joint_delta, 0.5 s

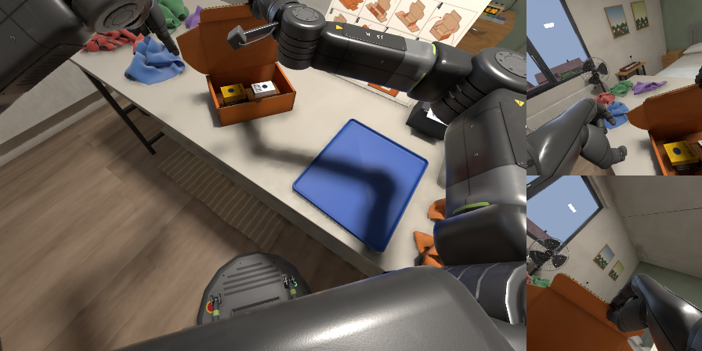R joints 99 41 -86 104 1 -57 86, 689 -124 1048, 81 7 -58, 57 7 82, 0, tips 15 39 124, 18 51 126, 4 53 124, -12 52 122, -28 50 109. L joints 98 27 -66 105 37 -96 88, 601 71 1034, 39 -19 -90, -89 -34 -31, 26, tips 15 -18 124, 15 -75 125, 6 -43 74, -10 -40 66, -22 -39 59. Torso joints 183. Base. Camera 140 -17 1246, 46 -14 -88, -22 -97 4

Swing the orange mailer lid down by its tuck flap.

R311476514439036489749500t503526488i502485493m500496498r500497499l502499500 L501499500499500499499499t500501500i500500500m500499500r500500499l500500500
